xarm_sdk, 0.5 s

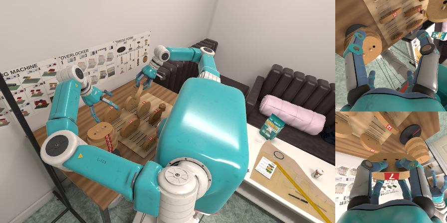R 380 -321 353, 38 38 -84, 25 83 50, 27, tips 0 -19 121, 21 0 122, 0 21 122, -21 0 122. L 448 -65 363, -29 -40 -87, 8 -92 39, 126, tips 0 71 123, 71 0 123, 0 -71 123, -71 0 123. Base. Camera 58 477 917, 13 -75 -65, -95 -28 13
right.set_servo_cartesian([380.3, -320.8, 353.4, 149.5, 12.7, 155.6])
right.set_gripper_position(180)
right.move_thumb(0.0, -19.1, 121.5)
right.move_index(20.6, 0.0, 122.1)
right.move_middle(0.0, 21.0, 122.3)
right.move_ring(-21.0, 0.0, 122.3)
left.set_servo_cartesian([448.1, -65.3, 363.2, 156.0, 17.2, -2.3])
left.set_gripper_position(850)
left.move_thumb(0.0, 70.9, 122.9)
left.move_index(70.6, 0.0, 123.3)
left.move_middle(0.0, -70.6, 123.1)
left.move_ring(-70.6, 0.0, 123.2)
base.move(0.0, 0.0, 0.0)

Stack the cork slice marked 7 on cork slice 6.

right.set_servo_cartesian([400.7, -229.5, 356.0, 140.7, 23.1, 169.0])
right.set_gripper_position(79)
right.move_thumb(0.0, 10.9, 99.4)
right.move_index(-21.2, 0.0, 84.4)
right.move_middle(0.0, -20.8, 84.4)
right.move_ring(20.8, 0.0, 84.6)
left.set_servo_cartesian([445.3, -75.7, 376.2, 153.3, 24.2, 10.9])
left.move_thumb(0.0, 71.4, 123.0)
left.move_index(70.2, 0.0, 122.7)
left.move_middle(0.0, -70.1, 122.8)
left.move_ring(-70.1, 0.0, 122.6)
